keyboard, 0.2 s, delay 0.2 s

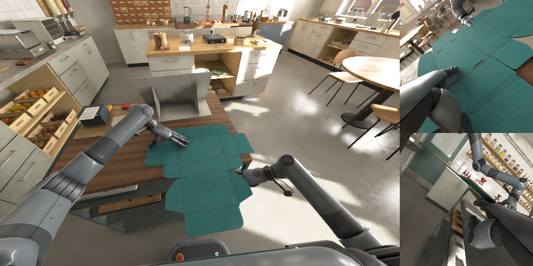R 185 635 252, -44 90 -3, -89 -44 -4, 50, tips 28 82 93, 33 143 96, 6 153 102, -22 144 97. L -181 557 433, -10 99 -10, -99 -10 -6, 96, tips 20 31 113, 34 -145 95, 6 -160 91, -22 -149 91. Base. Camera 1413, 0 72 69, 100 0 0

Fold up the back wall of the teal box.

R> a1 r29 q1 l1 L> f1 index 0 -1 -1 middle 0 3 2 ring 0 2 2
